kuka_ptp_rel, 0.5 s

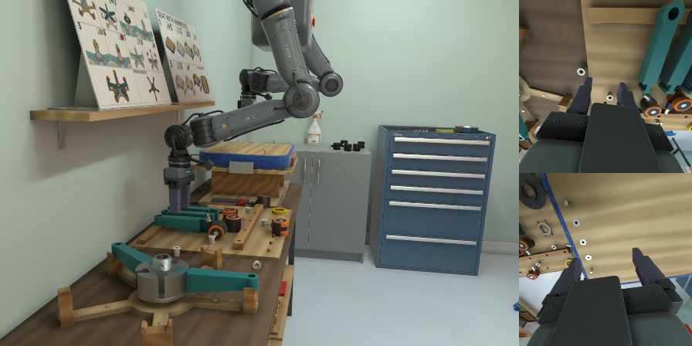R joints -43 16 -2 141 58 -102 -45, 170 -330 312, 0 0 -100, 0 -100 0, 94. L joints -26 0 11 103 -16 -76 -4, 261 297 126, 0 1 -100, -17 -99 -1, 47. Torso joints 661. Base. Camera -146 1479 474, 14 -97 -19, -99 -15 3

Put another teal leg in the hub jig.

R: PTP_REL {A1 -0.10, A2 -0.05, A3 -0.12, A4 0.02, A5 0.01, A6 0.12, A7 0.04}
L: PTP_REL {A1 2.47, A2 5.04, A3 -22.58, A4 -7.33, A5 18.74, A6 4.72, A7 13.63}
